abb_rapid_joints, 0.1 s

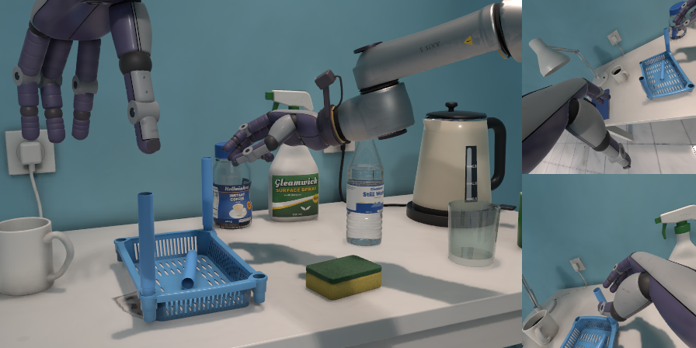R joints -6 69 40 62 11 -23, 837 -41 175, 41 77 -49, 91 -37 18, 28, tips 16 29 137, 24 74 138, 6 74 138, -11 31 88. L joints -3 15 110 -56 27 48, 553 309 261, 0 0 -100, -99 -12 0, 106, tips 17 12 136, 28 -115 137, 5 -116 138, -18 -116 134. Camera 105 503 310, 76 -62 -18, -63 -77 -1
T_ROB_R: MoveAbsJ [-6.2,68.7,40.0,62.1,11.2,-23.1], vmax, fine, tool0;
T_ROB_R: g_MoveTo 28.2;
T_ROB_R: Set_thumb [15.9,29.0,137.1];
T_ROB_R: Set_index [24.5,73.7,138.0];
T_ROB_R: Set_middle [5.5,73.8,137.8];
T_ROB_R: Set_ring [-10.9,30.8,88.2];
T_ROB_L: MoveAbsJ [-3.3,15.2,110.4,-55.9,27.0,48.4], vmax, fine, tool0;
T_ROB_L: g_MoveTo 105.6;
T_ROB_L: Set_thumb [16.5,12.1,135.8];
T_ROB_L: Set_index [28.4,-114.9,137.3];
T_ROB_L: Set_middle [5.5,-115.6,137.8];
T_ROB_L: Set_ring [-17.6,-116.1,133.8];

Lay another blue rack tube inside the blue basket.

T_ROB_R: MoveAbsJ [-4.8,70.7,38.1,74.0,10.3,-27.4], vmax, fine, tool0;
T_ROB_R: g_MoveTo 27.8;
T_ROB_R: Set_thumb [16.1,28.8,137.1];
T_ROB_R: Set_index [24.0,73.7,138.0];
T_ROB_R: Set_middle [5.5,73.3,137.9];
T_ROB_R: Set_ring [-10.9,30.9,88.3];
